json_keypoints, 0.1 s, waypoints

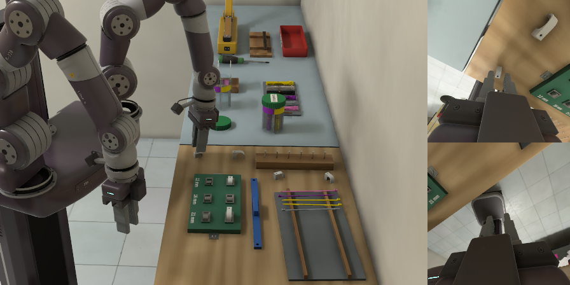R 306 -167 118, 0 0 -100, 0 -100 0, 24. L 235 328 38, -8 -9 -99, 74 -67 0, 23. Base. Camera 929 -1055 920, -37 79 -49, 91 42 0
{"right": {"points": [305.5, -167.3, 237.5, 306.1, -144.6, 117.6, 306.1, -189.0, 117.4]}, "left": {"points": [245.5, 338.3, 157.2, 251.6, 313.4, 38.0, 219.4, 342.7, 38.2]}, "base": [0.0, 0.0, 0.000]}

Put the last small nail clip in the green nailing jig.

{"right": {"points": [306.9, -166.8, 237.9, 306.9, -144.6, 117.9, 306.9, -189.0, 117.9]}, "left": {"points": [244.6, 338.1, 142.7, 250.7, 313.2, 23.5, 218.5, 342.5, 23.7]}, "base": [0.2, -0.1, 0.000]}
